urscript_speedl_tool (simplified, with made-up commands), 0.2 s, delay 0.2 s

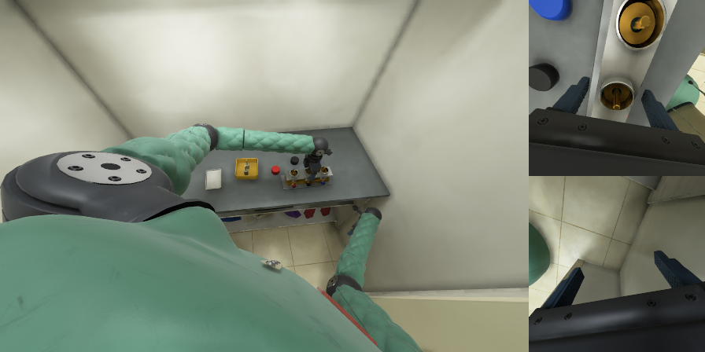R 567 1100 351, 0 100 0, 78 0 62, 110. L 244 797 563, 0 100 0, 14 0 -99, 82. Base. Head 34 55. Camera 1677, 0 83 56, 100 0 0

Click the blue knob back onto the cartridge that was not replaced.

right: speedl(in_tool([0.000, 0.000, 0.000, 0.00, 0.00, 0.00]), a=5)
right: rq_move(0)
left: speedl(in_tool([0.086, -0.103, -0.088, 0.00, 0.01, -0.60]), a=5)
left: rq_move(65)
set_base([0.000, 0.000, 0.00])
set_head([0.00, 0.00])
